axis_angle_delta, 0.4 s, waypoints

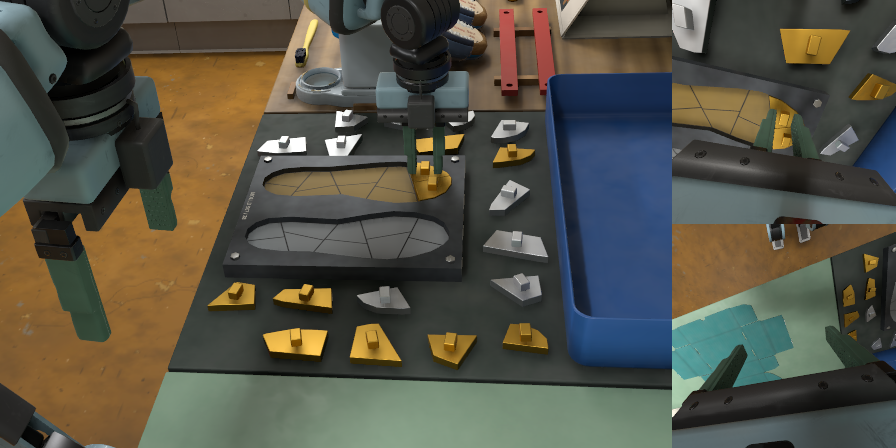R 424 -145 299, 0 0 -100, 0 100 0, 110. L 541 400 37, 0 0 -100, 100 10 0, 22. Base. Camera 715 -590 695, -23 77 -60, 97 23 -9

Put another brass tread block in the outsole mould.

right position: 0.0 0.0 0.0
left position: 0.0 0.0 1.4; rotation: 0.44 0.88 0.19 0.1; gripper: 2.3
base: 0.0 0.0 0.0
